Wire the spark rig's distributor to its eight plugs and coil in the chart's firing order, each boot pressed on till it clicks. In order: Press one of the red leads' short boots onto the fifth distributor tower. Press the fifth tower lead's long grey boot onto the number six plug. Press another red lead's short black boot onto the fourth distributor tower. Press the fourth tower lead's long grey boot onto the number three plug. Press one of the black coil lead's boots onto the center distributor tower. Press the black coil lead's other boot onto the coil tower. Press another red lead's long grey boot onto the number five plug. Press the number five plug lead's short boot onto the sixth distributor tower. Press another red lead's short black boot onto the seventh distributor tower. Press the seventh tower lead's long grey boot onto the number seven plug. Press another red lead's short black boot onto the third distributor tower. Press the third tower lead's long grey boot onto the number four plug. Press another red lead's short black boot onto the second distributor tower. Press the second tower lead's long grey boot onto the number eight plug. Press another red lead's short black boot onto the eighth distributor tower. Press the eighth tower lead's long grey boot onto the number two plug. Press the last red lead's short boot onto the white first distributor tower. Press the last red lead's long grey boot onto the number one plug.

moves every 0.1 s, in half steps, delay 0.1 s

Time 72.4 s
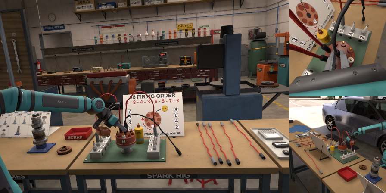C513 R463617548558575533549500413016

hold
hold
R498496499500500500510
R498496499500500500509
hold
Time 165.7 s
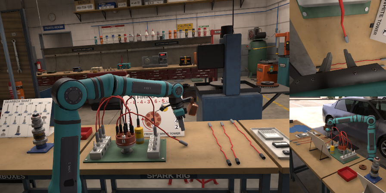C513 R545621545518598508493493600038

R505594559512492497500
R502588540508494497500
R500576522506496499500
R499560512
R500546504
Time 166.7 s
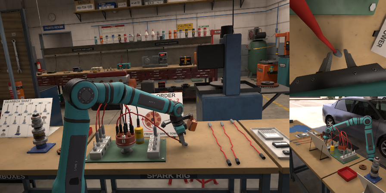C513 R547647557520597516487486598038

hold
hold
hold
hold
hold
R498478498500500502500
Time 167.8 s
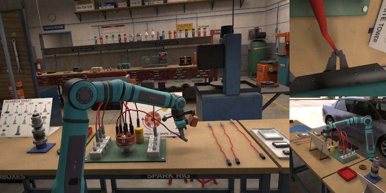C513 R547637553513598514492487599011

R477462458495516538500
R465458463495518538500
R452450468494522538500
R439444474495524538500
R430444479497524536500
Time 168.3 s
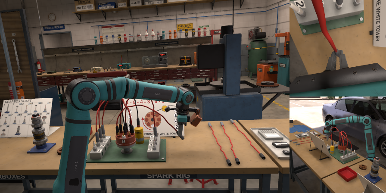C513 R540628545486598511510490599011

R425446481500524536500
R426454482502524536500
R427462484503526536500
R427468488505526536500
R429470492507526536500
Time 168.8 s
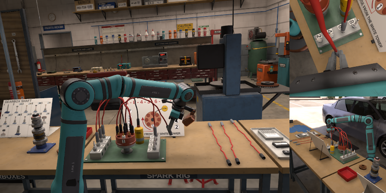C513 R525618541462591517531495595011

R431472497507524533500
R434476503507522529500
R438484508507518525500
R447494510507516519500
R460508510505510513500
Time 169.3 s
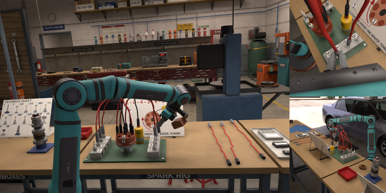C513 R510613542447579529547499588011

R470516508504506507500
R482514506
hold
R496498500
hold
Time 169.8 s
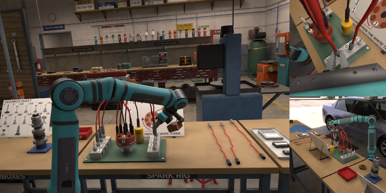C513 R505616543444576533551500586014

hold
hold
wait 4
R497504499
R497512499501502502500
R497522499
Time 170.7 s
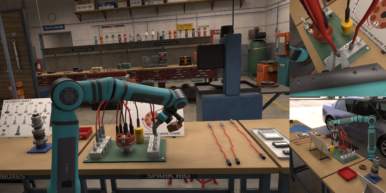C513 R505616543444576533551500586017

R497528499
R497534499
R497538499
R497536499
R497532499
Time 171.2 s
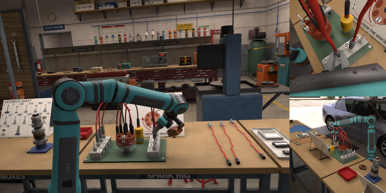C513 R505623543444575534552500586017

R497522499
hold
R496504500
R496496500
R496494500
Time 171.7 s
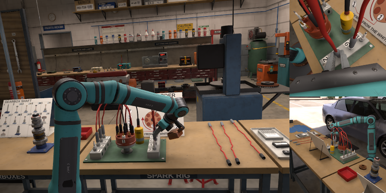C513 R505625543443575535552500586017

hold
hold
R497494499500500500510
hold
hold
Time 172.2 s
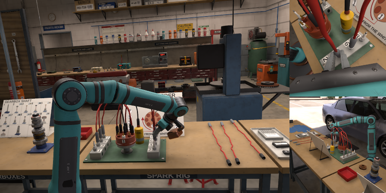C513 R505625543444576534552500586027

hold
hold
R504490495
R511480491
R520468486
R526458482
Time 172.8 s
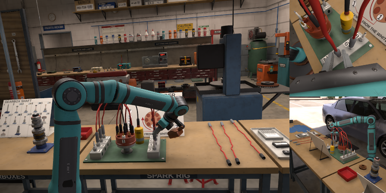C513 R506624543444576534552500586027

R538454475498502497500
R551456472495506491500
R558470469491514485500
R565488471483520477511
R567504471480524473500
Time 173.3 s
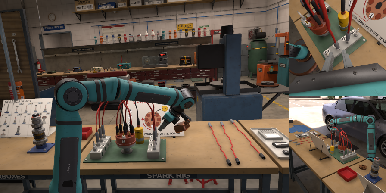C513 R516615538449579533555500584027

R568514471476526470500
R569518472475526471500
R571518469473526471500
R575516467472526472500
R578516465472526472500
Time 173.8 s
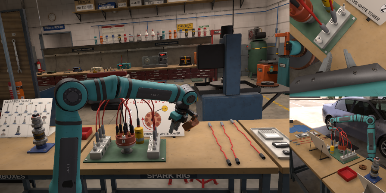C513 R532618531473593526570501571038

R579514465472528474500
R578514464470528474500
R574512464467526477500
R572512465466526478500
R571512465465526480500
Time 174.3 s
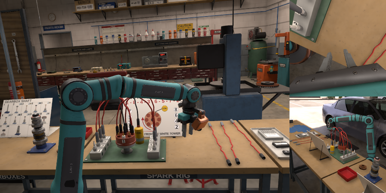C513 R550622523495600507584501555038

R568514464466526479500
R567514464465526481500
R569516465465526485500
R568518464464528487500
R570518463462528487500
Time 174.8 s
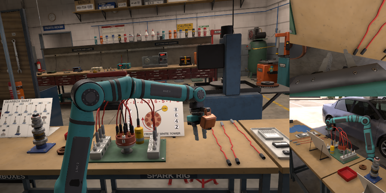C513 R566625515507598480593500536038

R567516464461526489500
R565514463461526491500
R560510465461526492500
R558508467461526492500
R554506468460526494500
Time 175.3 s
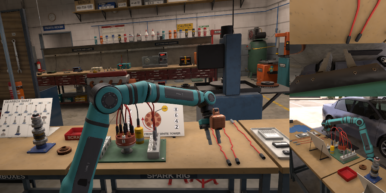C513 R582629507507587451599501516038

R550508470462526496500
R542514473466524499500
R533522479470520501500
R522532486478514500500
R512538490486508501500
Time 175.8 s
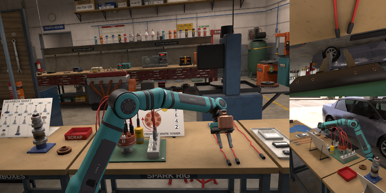C513 R593632501497570429600500496038

R504530494492504500500
hold
hold
R498498500
hold
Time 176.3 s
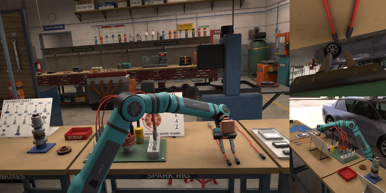C513 R595638500494565425600500492038

R498500498
R498514498500502500500
R500534500500504500500
R500550500500506500500
R500552500
R498542498
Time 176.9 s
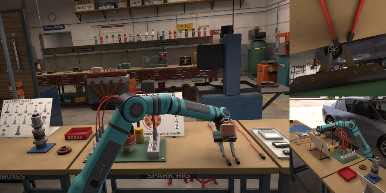C513 R595644500493565425600500490038

R498532500
R498520500
R498510500
hold
R498498498502500500462
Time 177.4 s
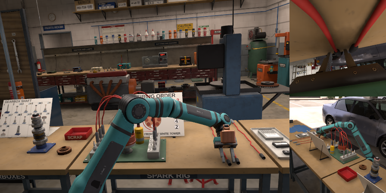C513 R595651500492565425599500489038

R498496498
hold
hold
hold
hold
R496476498
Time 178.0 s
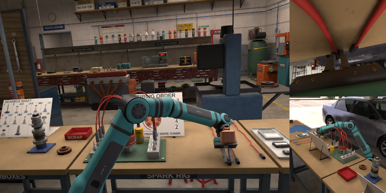C513 R595651500492566425599500489016

R489454495502500498500
R468436487510502497500
R445432478518502498500
R420440468526502497500
R401450463532502496500
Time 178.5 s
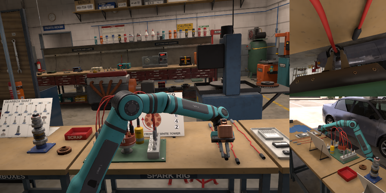C513 R589641497492571430599500489016

R387454463536504496500
R383454465538504496500
R384452470540504495500
R382450475540502495500
R380448480538502495500
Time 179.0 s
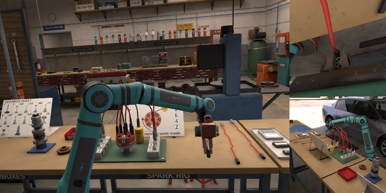C513 R564631489494588452599500486016

R379450484538502497500
R378452491538502497500
R376456497540502494500
R375456502540502494500
R376458508538502494500
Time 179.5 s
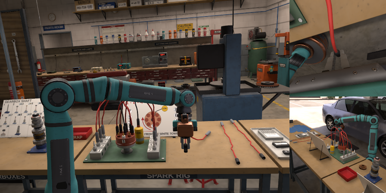C513 R537621487497598481599500485016

R375458515538502494500
R376460523538500494500
R375460532536500494500
R377462540536500496500
R378466548536500494500
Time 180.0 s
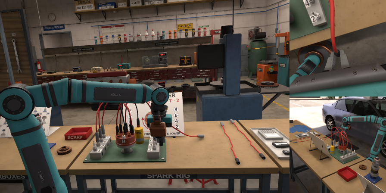C513 R509612492502600509599499484016

R379470554536500494500
R382474562536500494500
R384478570536500496500
R389482577536500496500
R395486585535500494500
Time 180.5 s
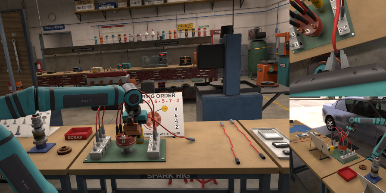C513 R482607506507593535599499483016

R402490592534500494500
R409494597534500496500
R418500600532502496500
R428504598528502497500
R445512586522500498500
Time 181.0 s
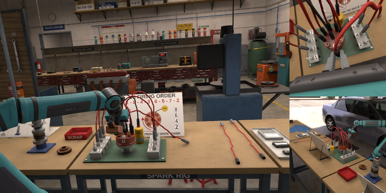C513 R461606527512582557598499481016

R460516569518500499500
R477522549512500500500
R488524535
R496518519
hold
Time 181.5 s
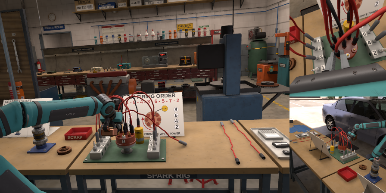C513 R454611540513575565598500481016

R500500502
hold
hold
hold
hold
